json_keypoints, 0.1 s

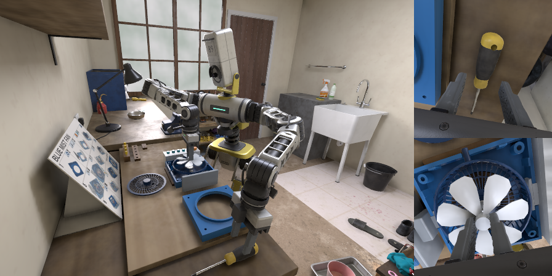R 365 11 106, 0 0 -100, -55 -83 0, 21. L 606 392 65, 15 -9 -98, 51 86 0, 48. Base. Camera 990 535 514, -77 -53 -36, -58 82 3
{"right": {"points": [365.5, 10.6, 225.6, 376.5, 27.8, 105.6, 353.9, -6.1, 105.5]}, "left": {"points": [587.9, 402.7, 183.3, 623.5, 421.3, 65.2, 588.9, 362.3, 65.2]}, "base": [0.0, 0.0, 0.000]}

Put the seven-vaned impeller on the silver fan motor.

{"right": {"points": [365.6, 10.7, 220.5, 373.8, 23.8, 100.5, 356.6, -2.0, 100.6]}}
